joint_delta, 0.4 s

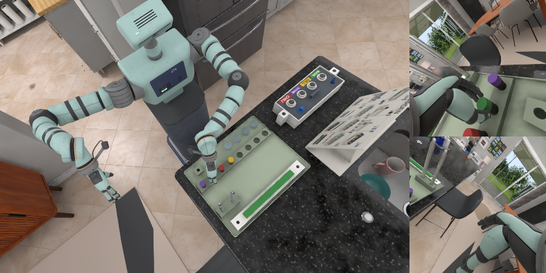R joints 113 116 -88 116 -113 85 -169, 416 -440 1189, 0 0 -100, 98 -18 0, 81, tips 13 -10 103, 18 89 104, 3 90 105. L joints 96 19 -83 73 80 -68 79, 557 -114 982, 0 0 -100, -91 42 0, 26, tips 13 -20 105, 20 -59 105, 5 -58 105. Torso joints 270. Base. Camera 795 -179 1904, -41 15 -90, 59 80 -13

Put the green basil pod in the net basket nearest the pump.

L500500500500500500500480t500496500i500505500m500504499 B500500500
